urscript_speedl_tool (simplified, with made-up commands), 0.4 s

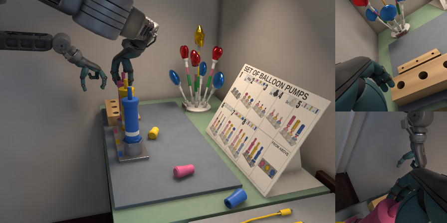R -163 309 1023, 1 100 0, -75 1 66, 45, tips 15 17 124, 24 76 125, 6 77 125, -10 41 58. L -327 390 1223, 0 100 -1, -90 -1 -44, 61, tips 15 -9 125, 23 -84 126, 6 -85 126, -10 -40 66. Base. Camera 1285, 0 38 92, 100 1 0

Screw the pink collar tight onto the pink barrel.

right: speedl(in_tool([-0.001, 0.002, -0.001, -0.02, -0.01, 1.13]), a=5)
right: rq_move(175)
right: set_thumb([0.000, 0.000, 0.000])
right: set_index([0.000, 0.000, 0.000])
right: set_middle([0.000, 0.000, 0.000])
right: set_ring([0.000, 0.002, -0.004])
left: speedl(in_tool([0.000, 0.000, 0.000, 0.00, 0.00, 0.00]), a=5)
left: rq_move(94)
left: set_thumb([0.000, 0.000, 0.000])
left: set_index([0.000, 0.000, 0.000])
left: set_middle([0.000, 0.000, 0.000])
left: set_ring([0.000, 0.000, 0.000])
set_base([0.000, 0.000, 0.000])
